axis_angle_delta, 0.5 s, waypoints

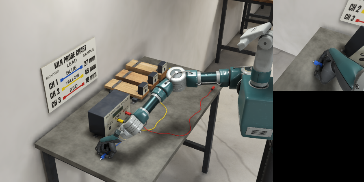R 697 163 835, 13 41 -90, 94 -33 -1, 1, tips 19 37 104, 18 61 106, 6 44 66, -10 40 59, -21 40 54. Base. Camera 323 1282 1957, 16 -83 -54, -98 -19 -1

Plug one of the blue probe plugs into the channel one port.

position: 0.1 -0.5 2.5; rotation: -0.14 0.46 -0.88 0.9; gripper: 0.0; thumb: 0.0 0.8 -0.5; index: 0.2 -1.0 -0.5; middle: 0.0 0.1 -0.5; ring: -0.1 0.2 -0.4; little: 0.0 0.1 -0.2
base: 0.1 0.0 0.0
